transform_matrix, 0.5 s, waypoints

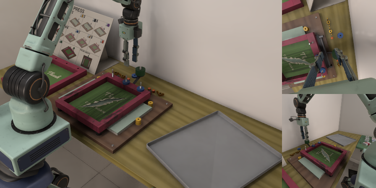R 595 38 952, 1 0 -100, 100 -2 1, 47. Base. Camera -386 -770 1621, 66 50 -56, 62 -79 3
matrix: 0.015 1.000 0.014 0.595 1.000 -0.016 0.001 0.038 0.002 0.014 -1.000 0.952; gripper: 0.047
base: 0.000 0.000 0.000

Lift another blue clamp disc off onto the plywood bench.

matrix: 0.023 1.000 0.000 0.525 1.000 -0.023 -0.002 0.005 -0.002 0.000 -1.000 0.917
